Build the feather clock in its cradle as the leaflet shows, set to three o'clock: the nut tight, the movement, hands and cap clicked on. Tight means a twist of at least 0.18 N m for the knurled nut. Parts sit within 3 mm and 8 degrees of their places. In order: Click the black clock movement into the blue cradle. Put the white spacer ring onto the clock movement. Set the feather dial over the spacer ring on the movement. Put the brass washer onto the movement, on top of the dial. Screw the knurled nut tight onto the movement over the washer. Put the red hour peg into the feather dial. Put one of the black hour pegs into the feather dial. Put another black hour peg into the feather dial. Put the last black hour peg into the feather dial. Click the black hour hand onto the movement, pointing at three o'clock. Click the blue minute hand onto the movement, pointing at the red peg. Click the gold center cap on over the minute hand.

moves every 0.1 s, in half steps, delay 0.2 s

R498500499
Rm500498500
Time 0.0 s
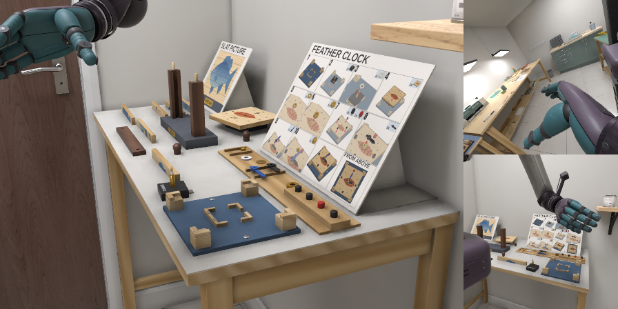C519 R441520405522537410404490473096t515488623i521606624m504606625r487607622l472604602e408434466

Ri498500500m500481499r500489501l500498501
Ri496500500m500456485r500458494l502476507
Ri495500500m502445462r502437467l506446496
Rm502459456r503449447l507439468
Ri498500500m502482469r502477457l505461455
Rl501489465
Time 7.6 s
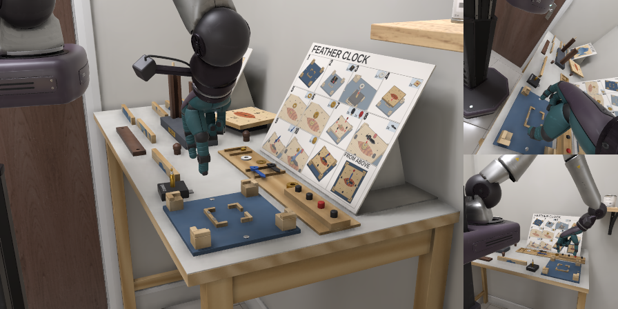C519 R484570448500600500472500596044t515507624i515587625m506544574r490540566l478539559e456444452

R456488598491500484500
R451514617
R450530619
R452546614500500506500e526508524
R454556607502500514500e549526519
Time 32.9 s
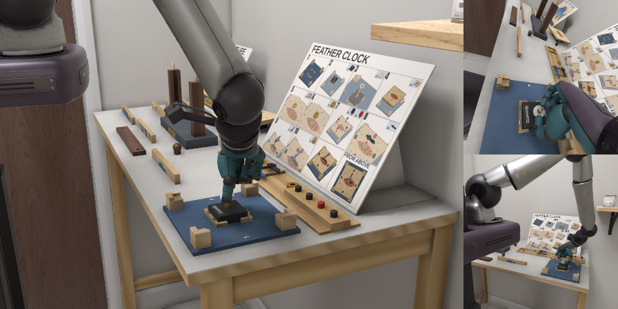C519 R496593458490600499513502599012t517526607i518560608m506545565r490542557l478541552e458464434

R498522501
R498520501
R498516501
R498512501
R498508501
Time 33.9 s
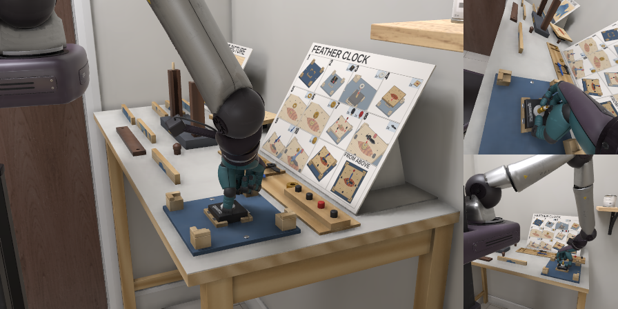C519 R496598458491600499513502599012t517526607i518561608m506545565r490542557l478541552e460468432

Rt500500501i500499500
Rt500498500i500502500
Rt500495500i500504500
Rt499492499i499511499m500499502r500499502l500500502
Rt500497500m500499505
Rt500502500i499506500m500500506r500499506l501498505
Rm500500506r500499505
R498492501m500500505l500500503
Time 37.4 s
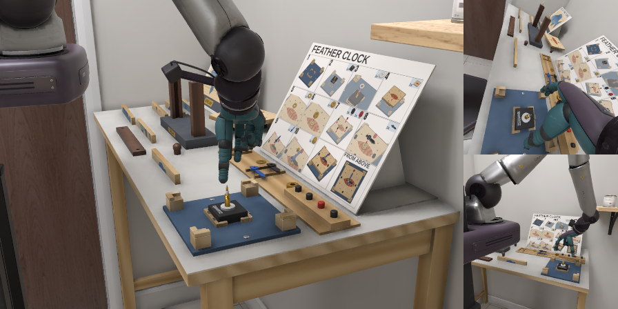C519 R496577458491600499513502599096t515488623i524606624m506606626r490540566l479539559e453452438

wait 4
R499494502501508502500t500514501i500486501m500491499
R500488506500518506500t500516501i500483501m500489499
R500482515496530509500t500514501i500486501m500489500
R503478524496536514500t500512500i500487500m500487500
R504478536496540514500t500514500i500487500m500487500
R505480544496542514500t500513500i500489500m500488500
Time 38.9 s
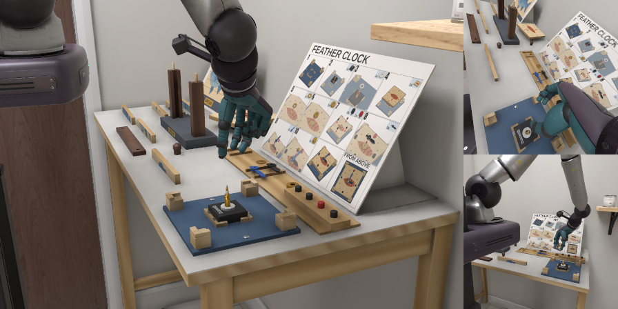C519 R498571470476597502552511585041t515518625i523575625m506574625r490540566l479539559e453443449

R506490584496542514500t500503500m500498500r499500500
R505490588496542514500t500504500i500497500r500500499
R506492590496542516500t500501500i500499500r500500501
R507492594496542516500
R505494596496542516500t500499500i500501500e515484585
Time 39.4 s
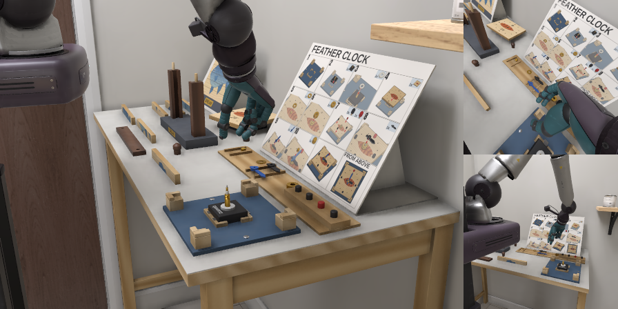C519 R499569488466594508574521564035t515522625i523572625m506573625r490540566l479539559e455438462

R506494598496542514500
R505496601496542514500
R507496602496542516500
R507496602496542516500
R508498604496542516500
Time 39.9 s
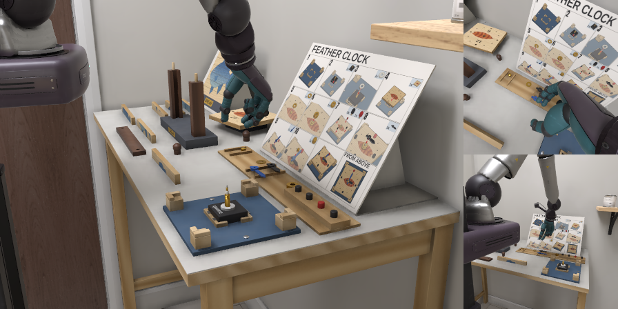C519 R501567509460590518587532538036t515521625i523572625m506572625r490540567l479539559e458436480

R508500606496542516500
R508502606496542516500
R508502606494542516500
R508504604494542516500
R508506606496542516500
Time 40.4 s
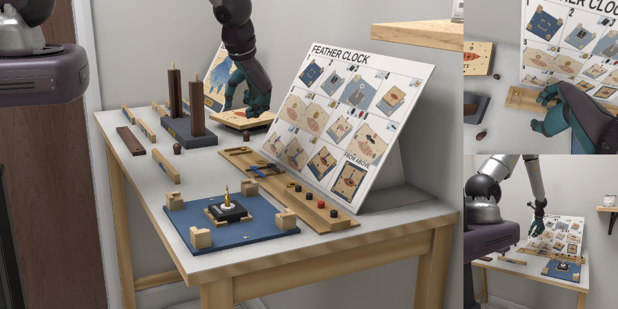C519 R503567533456585529590543509036t515521625i523572625m506572625r490540567l479539559e457436506

R510508604496542516500
R511510601496542516500
R510510599496542516500
R512512599496542516500
R513514594496542516500e472558596
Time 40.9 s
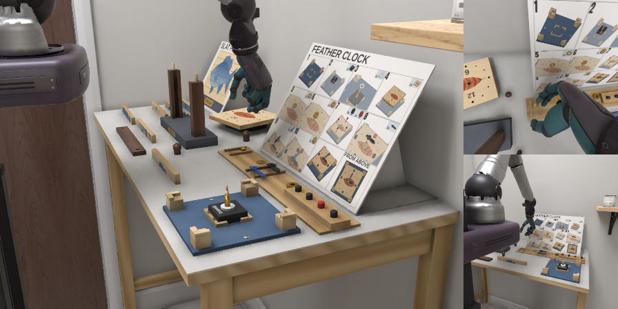C519 R505569556456581539582554480036t515521625i523572625m506572625r490540567l479539559e451443530

R514518592494542516500e476562588
R513522588494542516500e481566577
R514524583496542516500e489566564
R516526575496542516500
R515528566496540516500
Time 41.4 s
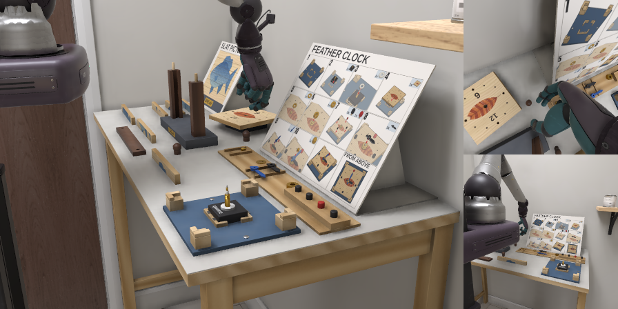C519 R509573577461577549565562455036t515521625i523572625m506572625r490540567l479539559e446456548

R514532554496538516500
R510532541498536513500
R506528527497530511500
R503522516498524509500
R502514506500516506500
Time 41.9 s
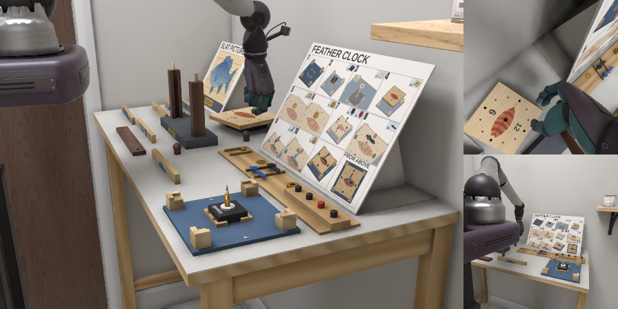C519 R512580590467575558542566438036t515521625i523572625m506572625r490540567l479539559e448469556

R500508500
R499504498501504502500
hold
hold
hold
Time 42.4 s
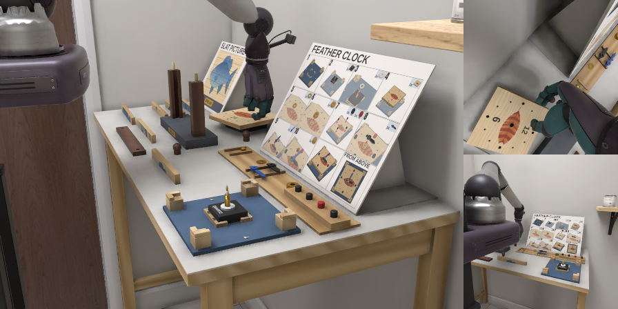C519 R513582592470574560533567434036t515521625i523572625m506572625r490540567l479539559e449472557

hold
hold
R499498496
R498496494
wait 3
R500530500
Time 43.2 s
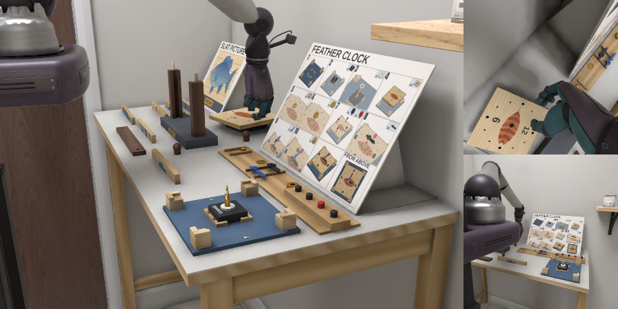C519 R513582591470574560533567434036t515521625i523572625m506572625r490540567l479539559e449471556

R501560504502502501500
R499574504505502503500
R497562505507500504500t500502500r500500499
R491538511517500508500t500508498i500497499m500497499
R487520520526500511500t500504500i500496500m500496500
R485508525532500516500t500507498m500497499
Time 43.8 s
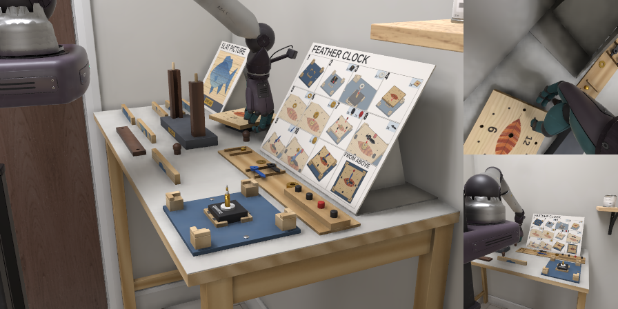C519 R513594593469572562532570436035t515522625i523572625m506572625r490540566l479539559e454479556

R485504527532500516500t500499501m500498501e540512472
R487500520522500510500t500507498i500497499m500497499r500500499e524508483
R491500511512500505500t501515496i499492498m500494498r500500497l500500497
Rt500497500i500501500m500503501r500500501l500500501
Rt500492502i500503501l500500501
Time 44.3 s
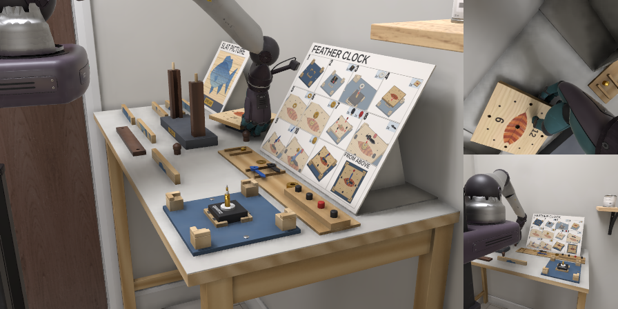C519 R510595599463555575524583451017t515533622i523565624m506565623r490540565l479539559e461480551

Rt499490502
Rt500500501i500497500m500497501
Rt500504500
Rt500506500i500496500m500496500
Rt500505500i500496500m500495500
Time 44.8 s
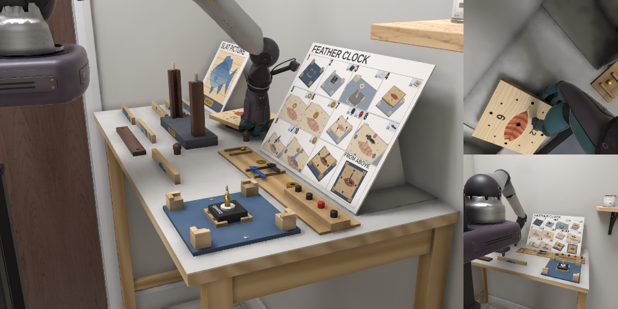C519 R510595599463555575524584451024t515526624i523566625m506565625r490540566l478539559e461480551

Rt500504500m500495500
Rt500499500i500496500m500495500
Rt500505499i500499500m500498499r500500499
Rt501508498i500498499m500498498r500500498l501500499
Rt501512497i500497499m500497498r500500497l501500498
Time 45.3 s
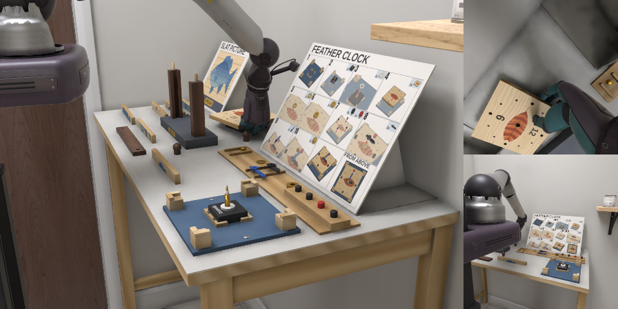C519 R510595599463555575524584451015t515531624i523562625m506559625r490540566l478539559e461480551

R499498498i499495499m500496498r500500497l500500497
Rt501511497i499495499m500495498r500500497
Rt501512497m500494498l500500498
Rt501513496i499494498r500501498l500501498
Rt501514495m499494497
Rt501516495i499494498m499493497r499501498
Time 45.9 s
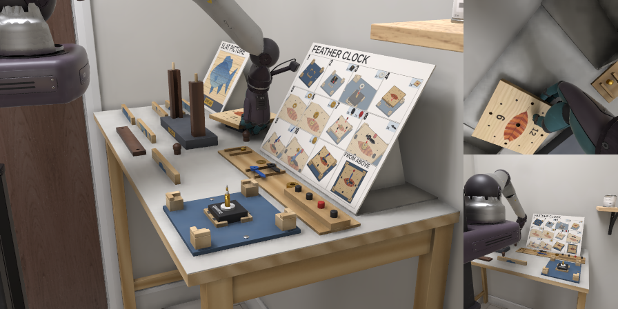C519 R510595599463554575524584451012t515533624i523560625m506559625r490541561l478540555e461480551

R499496496507500504500
R499490496520500511500t502517494i499493498m500492497l500500499
R499482496532500516500t502518494r500501499
R499474496539500520500t502518494i499492498m500490496r500501498l501500499
R498464501541500519500t502518494i499492497m499489495l501500499
R495454504539500518500t502518493i499491497m499488494
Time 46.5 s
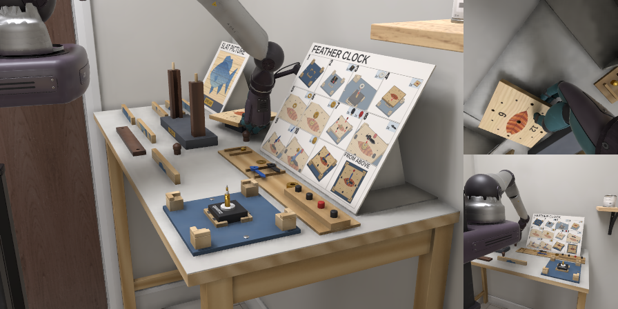C519 R510592599459539582517592465008t515536623i523559625m506559625r490542559l478540554e468480544

R493446510531500514500t502520493i499490497l500501499
R489444518524500512500t501522491r500500499l500501499
R487450520517500509500
R489462518512500507500t500525489i498490496m499492497r500501499l500500499
R491474513
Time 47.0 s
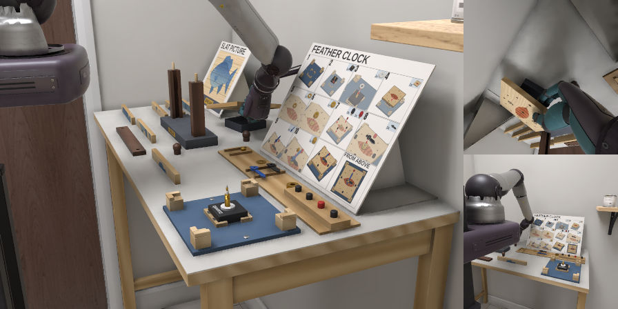C519 R508582602456516589507599486006t517535624i523558625m506555623r490542558l478541552e473478535

R494482508504500501500t500526488i498489495m500491496r500501499
hold
hold
R498496499
hold
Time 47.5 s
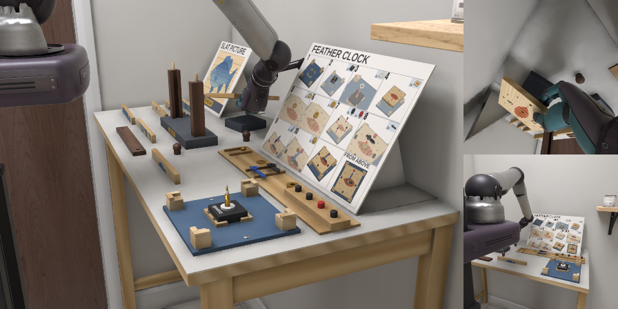C519 R507578604456512589505599489006t517536624i522558624m507556624r490543557l478541552e473477535

hold
R493482492502496499500
R489462483502494499500e489474499
R481436472502490499500
R473416466500486500500
R470398461500482500500t499525489r500500499l500501499
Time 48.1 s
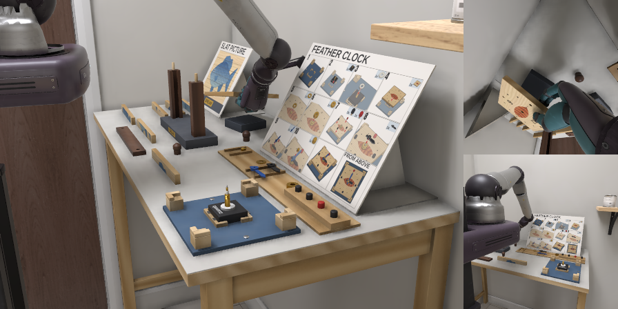C519 R506575603454512588506599489006t517536624i522558624m507556624r490543557l478541552e472472534

R468390455501478502500
R469398451502470501500
R470410448502462501500
R472430446504456501500
R475442443505452503500
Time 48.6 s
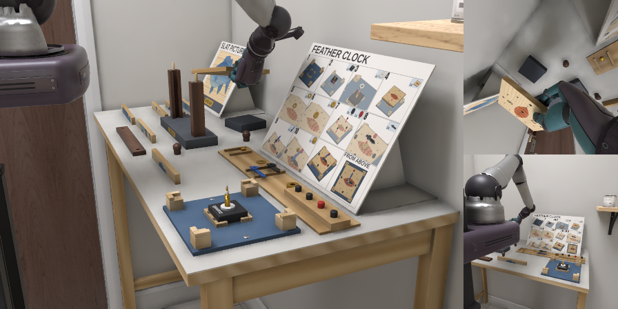C519 R499554594441512580507599490006t517536624i522558624m507556624r490543556l478542551e466457529

R475456436505452503500
R476466434505452503500
R477474430505452503500e509508495
R480480427505452503500t498525488i499489496m499491496
R484486425505452503500
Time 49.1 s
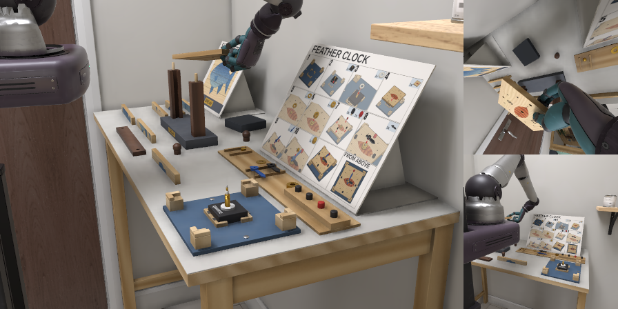C519 R493543581418510556508600495006t517536624i522558624m507556624r490543556l478542551e466455526

R486492423505452503500
R488496422505452503500
R487500420502452501500
R489504420502454501500
R491506419502454501500
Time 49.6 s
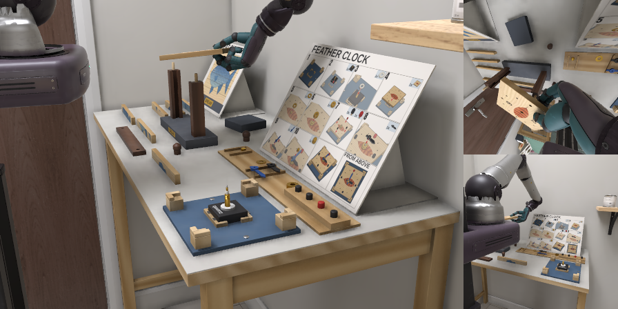C519 R490541564403507524508600501006t516536624i523558624m507556624r490543556l478542551e469458525

R493510419503454503500
R495512418505452503500
R497514418503452503500
R497516418503452503500
R499518417502452501500
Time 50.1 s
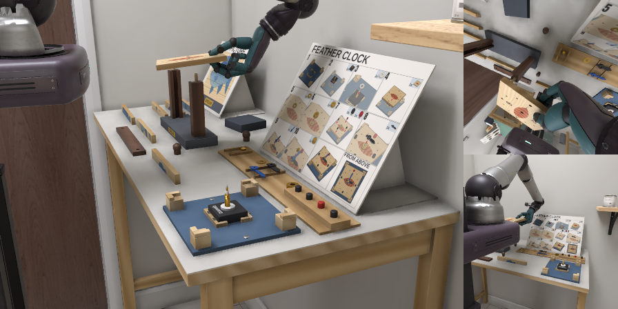C519 R488544543401506487505600506006t516536623i523558624m507556624r490543556l478542551e471460524

R499520417502452501500
R499522417502452501500e500506508
R499524419503454503500e499506511
R501526418503454503500
R504528420503454503500
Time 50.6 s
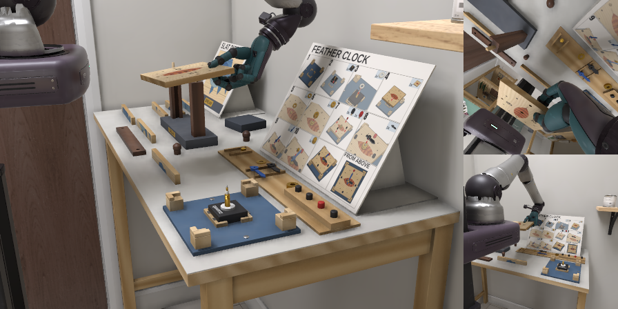C519 R489548525411505454501600509006t516536623i523558624m507556624r490543556l478542551e471461525

R504528420503452503500
R504528420503452503500
R502530422503452503500
R505530424504452501500
R505532426504452501500
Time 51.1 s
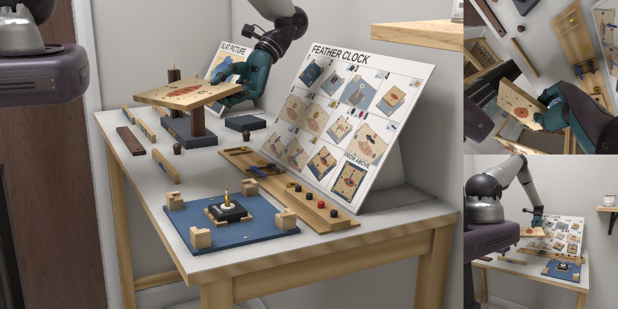C519 R490554509430504429496599510006t516536623i523558624m507556624r490543556l478542551e471461526

R503532426502454501500
R504534428503454503500
R504536430503454503500
R504536434503452503500
R502536437503452503500
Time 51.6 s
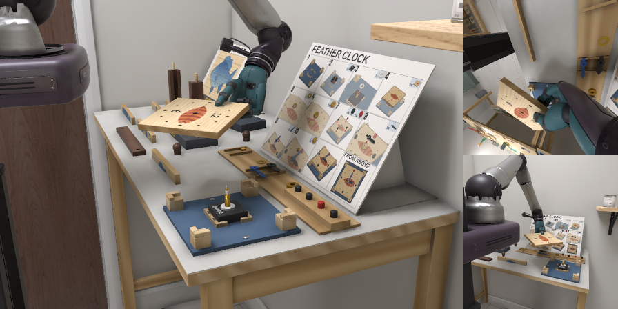C519 R492561492458505410490599510006t516536623i523558624m507556624r490543556l478542551e470460526

R501538441503452503500
R502540443505454503500
R501540448505454503500
R501540454505454503500
R498540465503456503500
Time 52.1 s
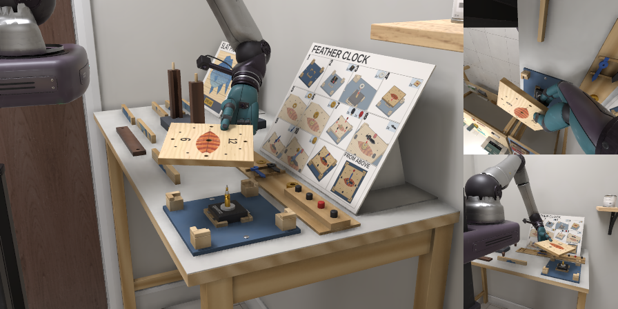C519 R495570479491507401485599508006t516536623i523558624m507556624r490543556l478542551e469461528

R497538474502460501500
R496532480502468501500
R496526487502474501500i499490497m499491497
R498516492502484501500
R497510497500490500500
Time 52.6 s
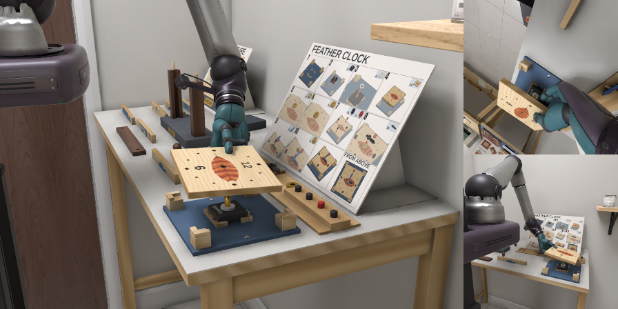C519 R496578473520509402481598505006t515536623i523558624m507556624r490543556l478542551e467464535

hold
R497502497500498500500m499489495
R499500496500498500500
hold
hold
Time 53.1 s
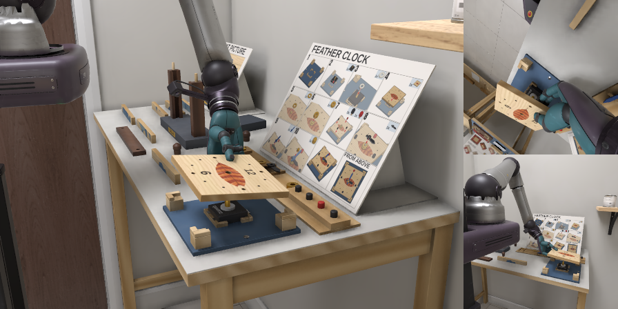C519 R496580472526509404481598504006t515536623i524558625m507558625r490543556l478542551e467466536

hold
R498498501504504493500
R499498502509506487500
R499498502513508481500
R498500501513508481500
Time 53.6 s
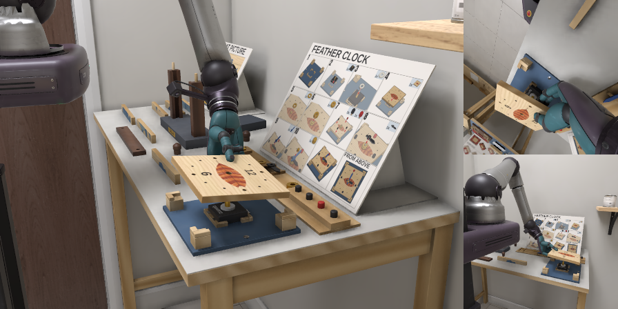C519 R496580473525510404484598507006t515536623i524558625m507558625r490543556l478542551e466465537

R498508501511506486500
R498516499
R498524499
R499524498t501525489m498488494
R499520498
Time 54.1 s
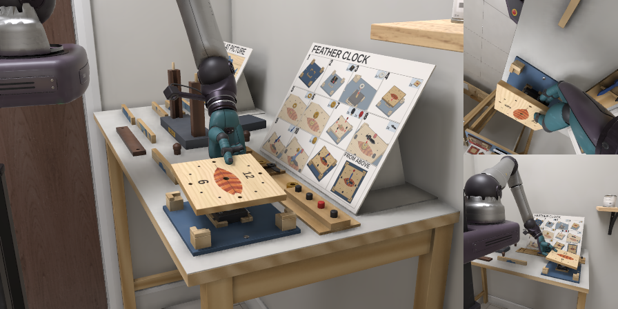C519 R496583473523515404493599514006t515536623i524558625m507558625r490543556l478542551e465465538

R499516498
R499510496i498490496m500489495
R499506496
R499504496
R500502500
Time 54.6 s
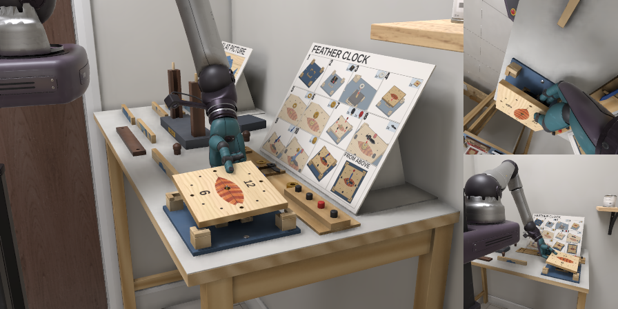C519 R496587473523515404493599514006t514536623i524558625m505557624r490543556l478542551e466469539

R498502501
R496500501
R496500499
R495500497
R496500495
